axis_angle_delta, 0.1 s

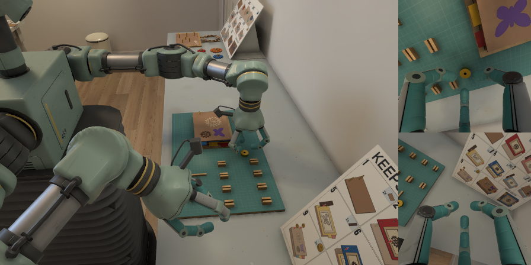R 480 -353 182, 70 0 -71, 0 -100 -1, 27, tips 0 -22 146, 18 10 146, -19 11 146. L 616 -14 46, -1 0 -100, -17 99 0, 34, tips 0 25 133, 22 -12 133, -22 -13 133. Base. Camera 442 -667 626, 4 79 -62, 100 -7 -2

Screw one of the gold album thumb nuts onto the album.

right position: 0.0 0.0 0.0; thumb: 0.0 0.0 0.0; index: -0.1 0.0 0.0; middle: 0.0 0.0 0.0
left position: 0.1 0.1 -1.4; rotation: 0.17 -0.65 0.74 0.6; gripper: 3.4; thumb: 0.0 0.0 0.0; index: 0.0 0.0 0.0; middle: 0.0 0.0 0.0
base: 0.0 0.0 0.0
